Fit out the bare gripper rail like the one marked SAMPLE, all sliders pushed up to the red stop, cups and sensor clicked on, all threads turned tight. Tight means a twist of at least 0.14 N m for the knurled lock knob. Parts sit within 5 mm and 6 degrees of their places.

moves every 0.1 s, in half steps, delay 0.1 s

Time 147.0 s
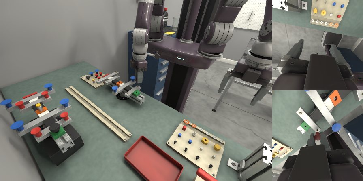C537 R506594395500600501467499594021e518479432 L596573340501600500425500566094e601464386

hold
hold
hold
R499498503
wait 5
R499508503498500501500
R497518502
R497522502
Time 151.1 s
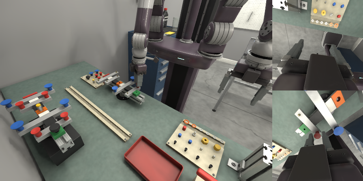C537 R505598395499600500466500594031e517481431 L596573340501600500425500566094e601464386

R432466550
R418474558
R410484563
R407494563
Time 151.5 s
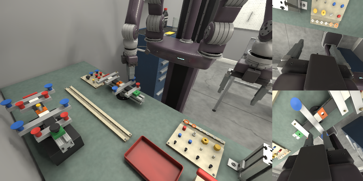C537 R489590406499600499466501594035e508475441 L596573340501600500425500566094e601464386

R407504563
R409510562
R409518562
R410524563
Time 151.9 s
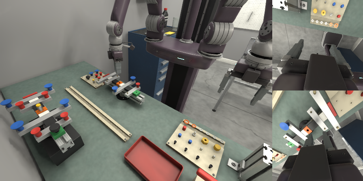C537 R470592419500600499466501594035e497477447 L596573340501600500425500566094e601464386

R411530562
R412536559
R415546557
R421552554
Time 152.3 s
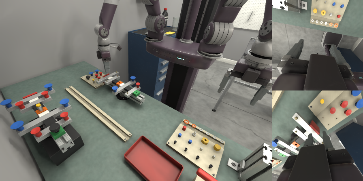C537 R451599431500600499466501594035e484485452 L596573340501600500425500566094e601464387

R434552546501500502500
R448548538
R464536526
R479524515501500502500
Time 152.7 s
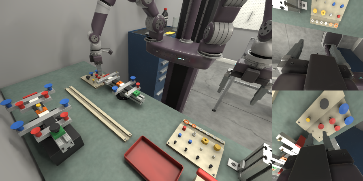C537 R439609440500600500466500594035e474495456 L596573340501600500425500566094e601464387

R491510508
hold
hold
hold
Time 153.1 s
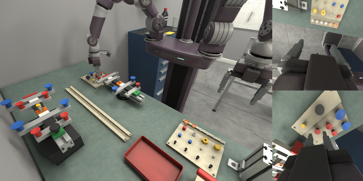C537 R437611442500600500466500594035e473496456 L596573340501600500425500566094e601464387

hold
hold
R502500499
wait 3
R503510501
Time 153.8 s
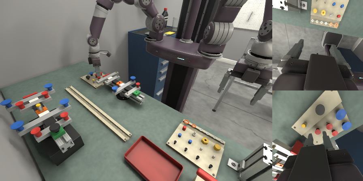C537 R437612441500600500466500594035e473496456 L596573340501600500425500566094e601464387

R503524501500502500500
R503532501
R501530502
R501524502
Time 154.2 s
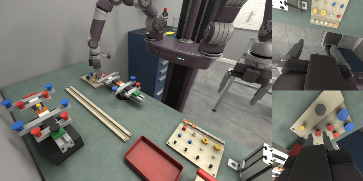C537 R437617441500600500467500594035e471501455 L596573340501600500425500566094e601464387

R501518502
R503512501
R503506501
hold
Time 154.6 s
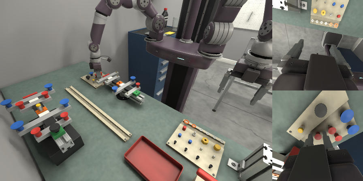C537 R437621441500600500467500594035e470503454 L596573340501600500425500566094e601464387

hold
R501498502500500500465
hold
hold
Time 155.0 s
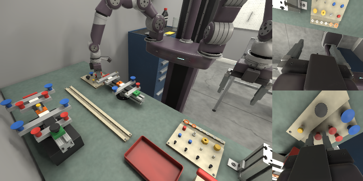C537 R437621442500600500467500594022e470503454 L596573340501600500425500566094e601464387

R500498500
hold
hold
R500482500
R503462498
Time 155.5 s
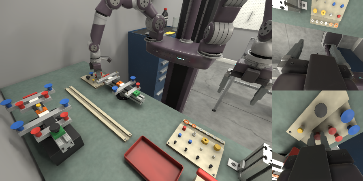C537 R437620441500600501467500594022e470502454 L596573340501600500425500566094e601464387

R513442487
R526428477
R541422459
R553422445
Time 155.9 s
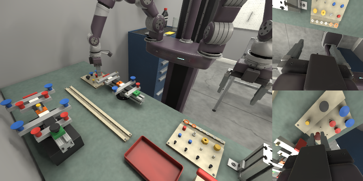C537 R441606436499600500467499594022e478491453 L596573340501600500425500566094e601464387

R561432434
R566442428
R570454423
R574464421
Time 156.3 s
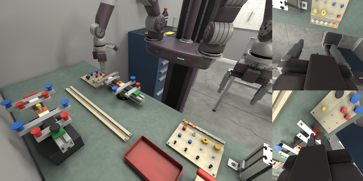C537 R454593421499600501467499594022e490482447 L596573340501600500425500566094e601464387

R577476419
R578484416
R580490415
R580496415
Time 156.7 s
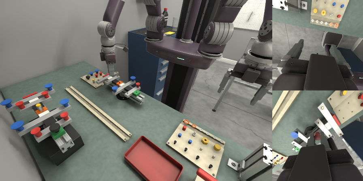C537 R470590403499600501467499594022e500480439 L596573340501600500425500566094e601464387

R576504417
R575510418
R570514426
R558514437
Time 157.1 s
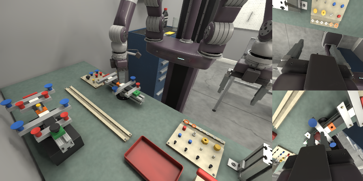C537 R485592386499600501467499594022e508484429 L596573340501600500425500566094e601464387

R540512458
R527508475
R513504490
R503500498499500498500
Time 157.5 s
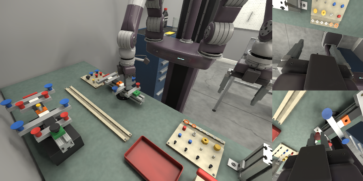C537 R492593379499600500467499594022e511487424 L596573340501600500425500566094e601464387

hold
hold
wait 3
R499500505
hold
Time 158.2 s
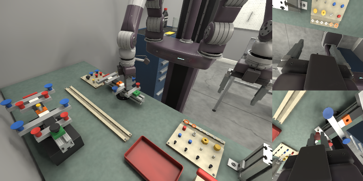C537 R492594379500600500467500594022e510487424 L596573340501600500425500566094e601464387

R499498503
hold
hold
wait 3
R500508504496500500500
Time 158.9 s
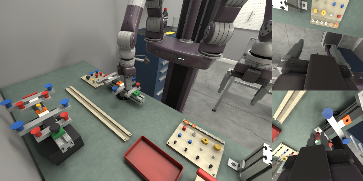C537 R491594379500600500467500594022e510487424 L596573340501600500425500566094e601464387

R499516505494500501500
R498522504
R499522503
R501520502
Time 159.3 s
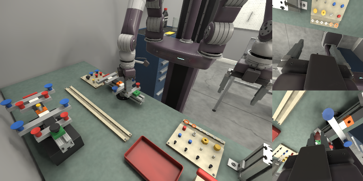C537 R491598379500600498467502594022e510489424 L596573340501600500425500566094e601464387

R501514502
hold
R499500503
hold
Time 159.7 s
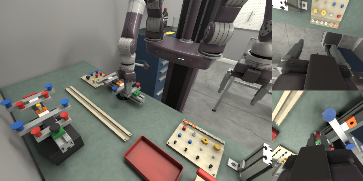C537 R491600379499600498467502594022e510490423 L596573340501600500425500566094e601464387

hold
R499504503
R501510502
R501514502
R499516503
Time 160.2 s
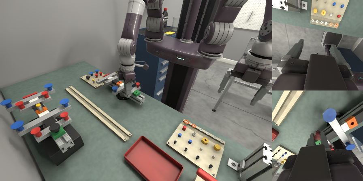C537 R491601379499600498467502594022e509491422 L596573340501600500425500566094e601464387

R500520504
R500522504
R500522504
hold
